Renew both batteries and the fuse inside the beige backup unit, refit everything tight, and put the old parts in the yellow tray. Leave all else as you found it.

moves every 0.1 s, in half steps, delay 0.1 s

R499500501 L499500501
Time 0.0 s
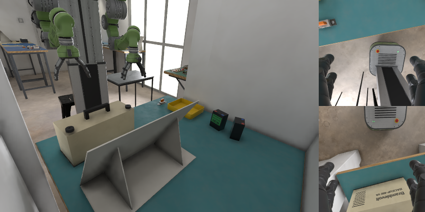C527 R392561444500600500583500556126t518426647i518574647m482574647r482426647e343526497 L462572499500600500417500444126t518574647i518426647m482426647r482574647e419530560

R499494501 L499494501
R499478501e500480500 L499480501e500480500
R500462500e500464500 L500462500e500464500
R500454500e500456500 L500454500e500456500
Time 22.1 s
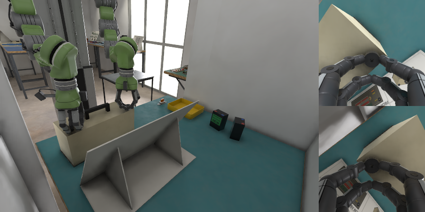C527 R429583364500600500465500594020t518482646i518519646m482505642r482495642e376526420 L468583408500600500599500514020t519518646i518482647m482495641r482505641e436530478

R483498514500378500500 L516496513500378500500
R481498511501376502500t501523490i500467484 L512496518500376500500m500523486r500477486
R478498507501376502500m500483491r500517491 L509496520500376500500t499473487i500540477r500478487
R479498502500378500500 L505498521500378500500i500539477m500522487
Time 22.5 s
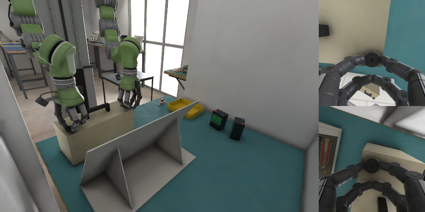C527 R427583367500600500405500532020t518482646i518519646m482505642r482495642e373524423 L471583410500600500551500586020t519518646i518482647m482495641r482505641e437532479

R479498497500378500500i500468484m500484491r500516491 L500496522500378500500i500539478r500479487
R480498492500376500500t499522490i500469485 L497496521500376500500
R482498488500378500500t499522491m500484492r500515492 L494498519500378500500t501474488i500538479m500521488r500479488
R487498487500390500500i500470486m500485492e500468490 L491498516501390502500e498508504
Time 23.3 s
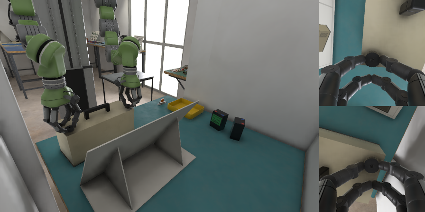C527 R421583364500600500464500407021t518482647i518519646m482505642r482495642e370517423 L470583417500600500416500555021t519519646i518482647m482495641r482505641e435537484

Rr500511494
Rt500516494i500477491m500490495r500510496 Lt500479491i500530485m500515492r500485492
R499498503498504501500t500507498i500490497m500496498r500504498 L499498503500506500500t500491497i500513495m500507497r500493497
R499498503498512501500t500499500i500501500m500501500r500500499 L501498502500512500500t501500500i500500501m500500501r500500501
R502498506500532500500r500499500 L504498499500532500500t500501500i500499500m500499500r500501500
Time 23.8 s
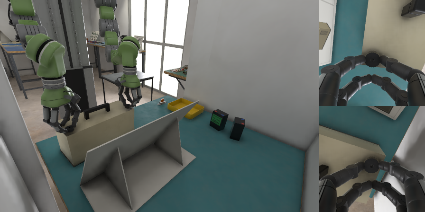C527 R421583364500600500465500406021t518481647i518519647m482506642r482494642e370517423 L470583417500600500416500554021t519519647i518482647m482495642r482506642e435537484

R504500509500556500500t500499500i500502500m500501500r500499500 L507498495500556500500t500502500i500499500m500499500r500501500
R508500512500584500500t500499500i500502500m500502500r500498500 L507498493500584500500t500502499i500498499m500498499r500502499
R512498514500608500500t500496499i500504499m500505500r500495500 L507498488500608500500t500504500i500496500m500495500r500505500
R515498511500620500500t500496499m500511502r500489502 L504498485500620500500i500496499m500489502r500511502
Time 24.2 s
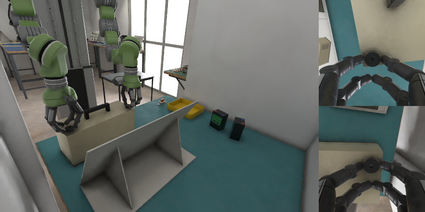C527 R422583365500600500432500426027t518479647i518521647m482508643r482492642e371519424 L471583415500600500442500581027t519522647i518479647m482493643r482508642e436536483

R516498509500624500500t500498499i500502500m500512503r500488503 L502498482500622500500t499501500m500488503r500512503
R518498505499624498500m500511503r500490503 L498498482500624500500i500499500m500489503r500510503
R518500502497624499500t500501500m500507502r500493502 L491498484500624500500m500493502r500507502
R517498496498624501500 L489498488500624500500
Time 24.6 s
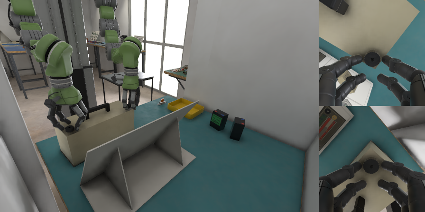C527 R425583367500600500400500505033t518475646i518524646m482519645r482481645e372522423 L472583411500600500525500597033t519524647i518476646m482481645r482519645e437533480

R516498491500624500500m500502501 L486498490500624500500m500498501
R514498488499622498500r500499501 L483500492500622500500
R508498487500622500500 L482498495500622500500r500501501
R504498485500624500500 L480498499500622500500m500499500
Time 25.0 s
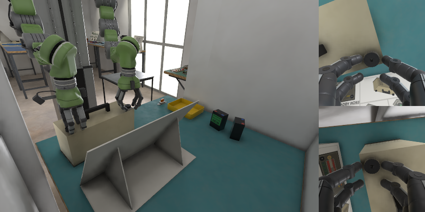C527 R429583365500600500441500581032t518476646i518524647m482523647r482477646e375524421 L470583409500600500591500541032t518524646i518476647m482477646r482523646e437531478

R501498484499624498500 L481498504500624500500
R497498485497624499500 L481500508500624500500
R493498483498624501500 L482498512498624501500
R490498485500624500500 L484498516500624500500
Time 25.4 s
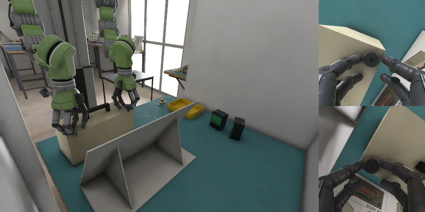C527 R429583361500600500525500597032t518476646i518524647m482524647r482477647e377527418 L466583409500600500590500455032t518524646i518476647m482476646r482524647e435530479

R488498489500622500500 L488498518500624500500
R483498492499622498500 L492500520500624500500
R481498496499622498500 L496500522500622500500
R483498500500608500500 L501498519500606500500
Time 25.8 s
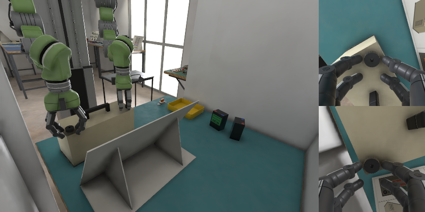C527 R427583358500600500591500541032t518476646i518524647m482524647r482477647e376529416 L463583412500600500521500402032t518524646i518476647m482476646r482524647e433530483

R487498502498584501500 L503498515500584500500
R492498503498550501500 L502500511500550500500
R497498502500520500500 L502500506500520500500
hold
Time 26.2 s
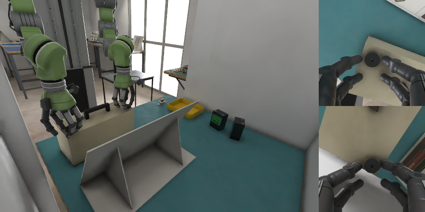C527 R424583358500600499598500481032t518476646i518524647m482524647r482477647e375531417 L463583415500600500462500408032t518524646i518476647m482476646r482524647e432529485

hold
L498498501
hold
L498498504
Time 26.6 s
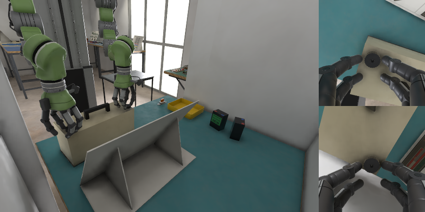C527 R424583358500600500598500480032t518476646i518524647m482524647r482477647e375531417 L464583415500600500460500408032t518524646i518476647m482476646r482524647e432529485

R499498506 L498496504
L498496504
R499498503
hold
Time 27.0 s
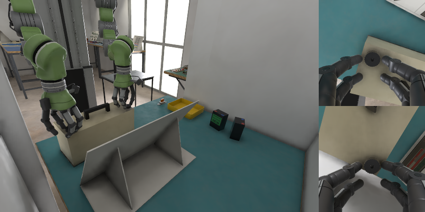C527 R424583358500600500598500480032t518476646i518524647m482524647r482477647e375531417 L463583415500600500460500408032t518524646i518476647m482476646r482524647e432529485

hold
Rt500504500i500495500m500495500r500505500 Lt500496500i500505500m500504500r500495500
Lt500495500i500506500
R499498503t500504500i500495500m500495500r500505500 Li500506500m500504500r500494500
Rt500504500i500499500m500495500r500505500 Lt500501500i500505500m500505500r500495500
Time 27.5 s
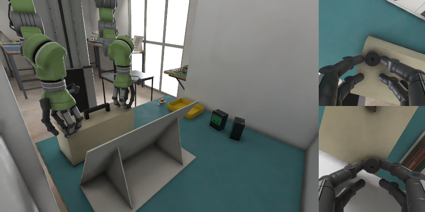C527 R424583358500600500598500480026t518479646i518521647m482520647r482480647e375531417 L463583415500600500460500408026t518521647i518479647m482479646r482520647e432529485

Rt500503499i500494498m500495498r500506498 Lt500501500i500501499
Rt500518493i500473488m500475488r500525488 Lt500495499i500507498m500505499r500494498
Rt500530484i500456473m500460474r500540474 Lt500479492i500528487m500524489r500475487
Rt500535479i500451466m500460470r500539470 Lt500467483i500544472m500539475r500460473
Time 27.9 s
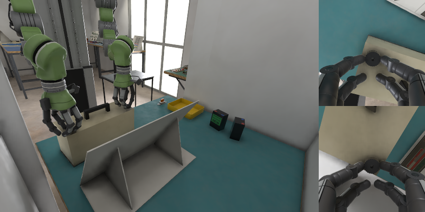C527 R424583358500600500598500480021t518482646i518519646m482506642r482494642e375531417 L463583415500600500460500408024t518521647i518481647m482484646r482514646e432529485

R501498502500488500500t501533481i500454469m500469477r500531477 L500498500500488500500t500463478i500549464m500540470r500461469
R506498501500460500500i500454471m500469479r500531479 L499498496499460498500t500466481i500547468m500531478r500470478
R511498502500428500500t500531483i500455472m500470480r500530480 L500498490499428498500i500546469m500531479r500470480
R516498506500400500500m500471480e505496497 L503498486500400500500t501467482i500546470r500471480e506494484
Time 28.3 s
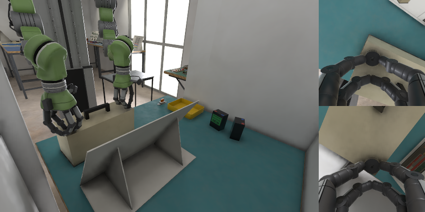C527 R425583358500600500600500498020t519483645i518519646m482505641r482495641e375531417 L463583414500600500478500403020t518519646i518483646m482494641r482503640e432529485

R518496509500384500500t499530484i500457474m500472481r500529481 L504498485500384500500t501468483i500545471m500530480
R516496513500378500500t500529485i500458475m500473482r500527482 L509498484499376498500r500472480
R513498515500376500500t500528486i500459476m500473483r500527483 L514498488499374498500t501469484i500544473m500529481r500473482
R511498519500376500500m500474484r500526483 L516498491500374500500
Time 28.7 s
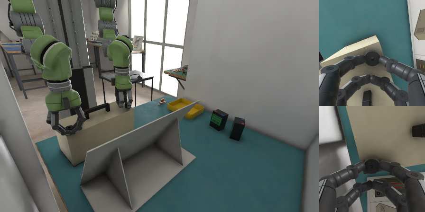C527 R428583359500600500569500572020t518483646i518519646m482505641r482495642e377529417 L463583410500600500556500417020t518519646i518482646m482494642r482503641e433529482

R507496522500376500500t500527486i500460477 L518498495500374500500i500543473
R503496522500376500500t500527487i500460478m500475484r500525484 L522498500500374500500t500470484i500543474m500528482r500474482
R499496523500378500500 L521498505500374500500t500470485i500542474r500474483
R493498522500378500500 L521498510500376500500m500527483
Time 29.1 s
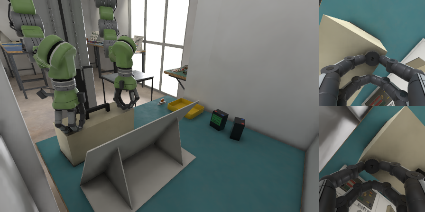C527 R429583363500600500487500599020t518482646i518519646m482505642r482495642e377528419 L467583408500600500600500492020t518519646i518482646m482494642r482503641e435530479

R490498521500376500500 L519498514500376500500
R486498519500376500500t500526487i500461479m500476485r500524485 L517498518500374500500
R483496514500376500500i500462479 L512498521500374500500t501471486i500542475r500475484
R481496511500376500500m500477486r500523486 L509498523500374500500
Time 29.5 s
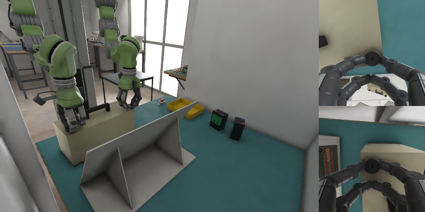C527 R428583366500600500415500552020t518482646i518519646m482505642r482495642e374527422 L471583409500600500569500572020t518518646i518482646m482493642r482503641e437531479

R480498506500376500500t501525488 L504498524500374500500t501472486i500541476m500526484r500476484
R479498502500376500500 L498498526500374500500t500473487i500540477m500525485r500476485
R480496499500376500500 L495498525501374502500m500524486r500477486
R481498494500376500500 L490498521499376503500t500474488i500539478r500478486
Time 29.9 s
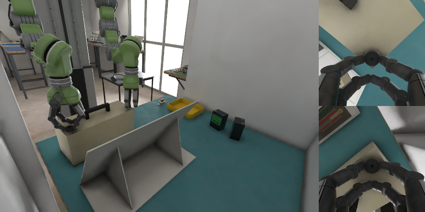C527 R424583367500600500406500467020t519482646i518519646m482505642r482495642e371524424 L472582414501600499487501599021t518518646i518482647m482493642r482503641e437534481

R484498491500384500500 L486498519499384503500t501475488m500523486r500479487
R489498491500400500500 L487498516500400500500i499538480m500522487
R493496493500426500500 L490498510500426500500t501476489i499537480r500480488
R497492495500462500500 L493496505501460502500t500476489i499537480
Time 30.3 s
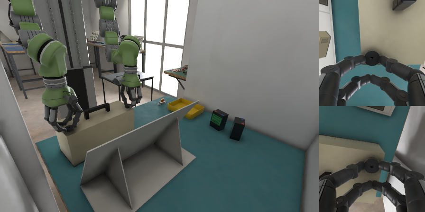C527 R421583364500600500456500410020t519482646i518519646m482505642r482495642e370522423 L471582417501600499421501562021t519518646i518482647m482493642r482503641e436536484

R497492499 L497492502m500521488
hold
R499498503500500500500 Lt500481492i499531485m500516492r500486493
Rt499525488i501462480 Lt500487496i499522491m500507497r500495498
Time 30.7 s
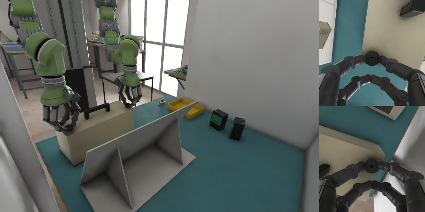C527 R421582364500600500465500406020t519482646i518519646m482505642r482495642e370521423 L470582417500600500415500553021t518518646i518482647m482493642r482503641e435536484

Lt500490497i499519493m500504499r500497500
R499490503500502500500 L499492503r500497499
R501476502500506500500 L498478504i499518493m500504498
R518464509500512500500i501462480 L496468512499512498500t500489496i500517494m500503498r500497498
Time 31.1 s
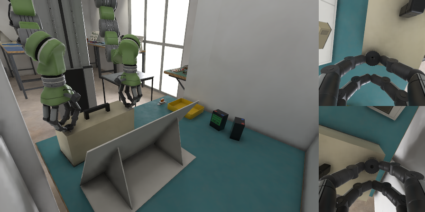C527 R421581364500600500465500406020t518482646i518519646m482505642r482495642e371520423 L470581417500600500415500553022t518520647i518482647m482492643r482505643e436536484

R559466525498520501500i501463480 L490470538500540500500i500516494r500498499
R599472542498528501500 L485490566500568500500
R623480552500532500500 L481520588500592500500t500487495i500520492m500507497r500494497
R627500554500530500500 L480546601502606499500t500484494i500524490m500510495r500491495
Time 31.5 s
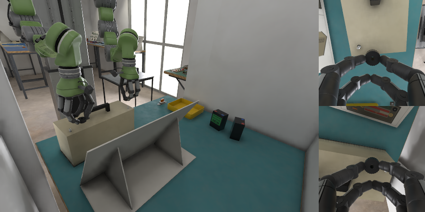C527 R435575369499600500450499413020t518482646i518519646m482505642r482495642e377518422 L467577426500600499438501578022t518520647i518482647m482492643r482505643e433537489

R616536549499528498500 L477556605503612501500t500481492i500527488m500513493r500488493
R592576539501522497500 L475562602503610501500t500479491i500529486m500515492r500486492
R552612523501514497500 L475578595502604499500t500477490i500532484m500518491r500484491
R521630510 L479596575502586499500i500533483m500518490r500483490
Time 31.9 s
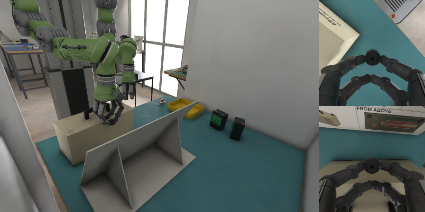C527 R457585379498600501435499424020t518482646i518519646m482505642r482495642e392517420 L463589447500600499512501599021t518519647i518482647m482493642r482504642e424542509

R502638503 L486612546502552499500m500518490
R497626499 L494612519500522500500i500532484r500483491
R494600499 L498590504t500478490m500517491r500484491
R497570499 L498562501i500531484
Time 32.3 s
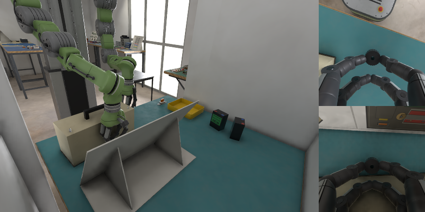C527 R459612379498600501434499425020t518482646i518519646m482505642r482495642e398521418 L461611455500600500545500589021t518519647i518483647m482493642r482504642e417546519

R497544499 L498536501
R496524501498500497500 L497522502
R496508501 Lt500480491i500530485m500515492r500486492
L498500501t500486495i500522491m500507497r500493497
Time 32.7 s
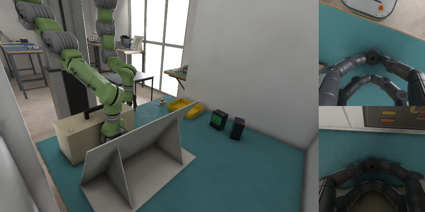C527 R459620379499600500434500425020t518482646i518519646m482505642r482495642e401520415 L461619455500600500544500590021t518519646i518482647m482493642r482504642e417547519

Lt500490496i500516494m500502499r500499500
hold
Lt500489496r500498499
Lt500487495i500518493m500505498r500495498
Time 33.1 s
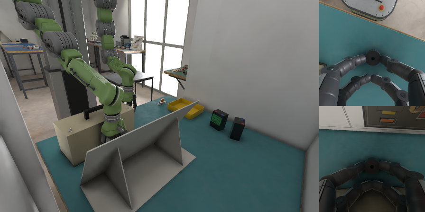C527 R459620379500600500434500425020t518482646i518519646m482505642r482495642e401521416 L461619455500600499544500590022t518520647i518482647m482492643r482505642e418547519

L500500500t500486495m500506498
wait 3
Rt500516494i501476490m500486493r500514493 Lt500492498i500511497m500503499r500497499
Rt500503499i500495499m500497499r500503499 Lt500499500i500502500m500501500r500499500
Rt500499500i500501500m500501500r500499500 Lt500501500i500499500m500499500r500501500
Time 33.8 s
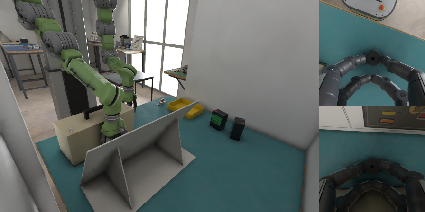C527 R459620379500600500434500425021t518482646i518519646m482505642r482495642e401521416 L461619455500600499544500590023t518520647i518482647m482492643r482505643e418547519

Rt500499500i500501500m500501500 Lt500501500i500499500m500498500r500502500
Rt500498500i500501500m500501500r500499500 Lt500502499i500499499
Rt500498500i500502500m500502500r500498500 Lt500502500i500498500m500497500r500503500
Rt500492500i500507500m500512502r500488502 Lt500507499i500493499m500488501r500513501
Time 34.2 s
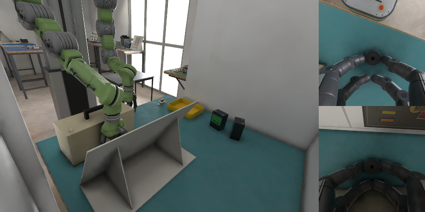C527 R459620379500600500434500425026t518479646i518521647m482508643r482493643e401521416 L461619455500600500544500590027t518523647i518480647m482490643r482507643e418547519

Rt500487500i500513500m500521503r500479503 Lt500512500i500488500m500481503r500522503
Rt501483500i500516500m500526503r500474503 Li500488500m500480503r500522503
Rt501487500i500513500m500522502r500478502 Lt500505500r500516502
R498498501t500493500m500514501r500486501 Lm500492500r500509501
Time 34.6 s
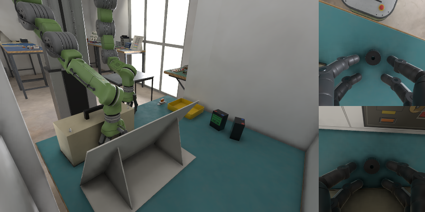C527 R459620379500600500434500425054t518464646i518535647m482529646r482471646e401521416 L461619455500600500544500590049t518534647i518469647m482472646r482527646e418547519

Lm500496500
Rm500503500r500496500
Rr500498500
Rm500501500
R497494502
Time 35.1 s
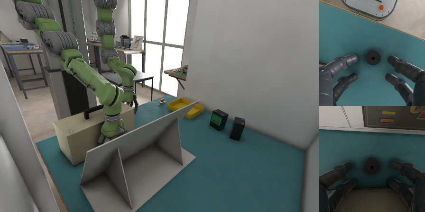C527 R459620379500600500434500425064t518460646i518540647m482539647r482460647e401521415 L461619455500600500544500590052t518534647i518467647m482466647r482533646e418547519

R497488502
R498476501 L498496501
R498454501 L498490501
R498418501 L498478501
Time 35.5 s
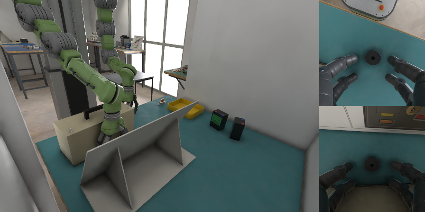C527 R459617379500600500434500425064t518460646i518540647m482539647r482460647e400522416 L461619455500600500544500590052t518534647i518467647m482466647r482533646e418547519

R497390502 L498456501
R498372501 L497424499
R498364501 L496398498502502499500
R498362501 L495382489502510499500
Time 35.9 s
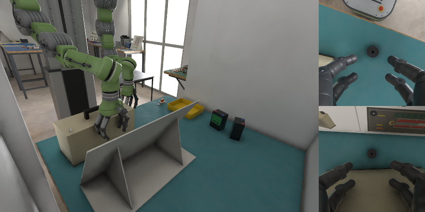C527 R459594379501600499434500425064t518460646i518540647m482539647r482460647e393522420 L461607455500600499544501590052t518534647i518467647m482466647r482533646e417546520

R488364501501506502500 L489380469501526502500
R464374498501518502500e482454502 L477394441501550502500e517488472
R433400497502534503500 L466412414503574501500
R396450496502552503500 L458436393503590501500
